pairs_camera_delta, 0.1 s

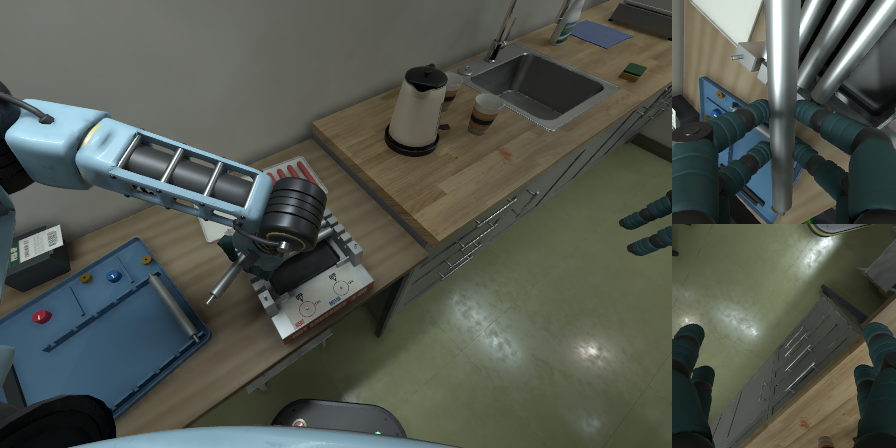R 408 25 322, 1 59 81, -96 -23 17, 112, tips 19 -66 131, 19 66 131, -19 66 131, -19 -66 131. L -155 54 520, -49 29 83, 74 64 21, 12, tips 19 13 130, 19 -16 130, -19 -15 130, -19 13 130. Base. Camera 1347, 0 -59 -81

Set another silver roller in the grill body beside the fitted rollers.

R: position x=+0 y=+1 z=+0 rotation rx=+0.0 ry=-0.1 rz=+0.1 ring ring_x=+0 ring_y=+0 ring_z=+0 | L: position x=+56 y=+0 z=+30 rotation rx=+6.5 ry=+4.0 rz=+19.3 grip=-12 thumb thumb_x=+0 thumb_y=-27 thumb_z=-16 index index_x=+0 index_y=+43 index_z=-32 middle middle_x=+0 middle_y=+42 middle_z=-32 ring ring_x=+0 ring_y=-41 ring_z=-31 | base forward=+0 left=+0 turn_left=+0.0
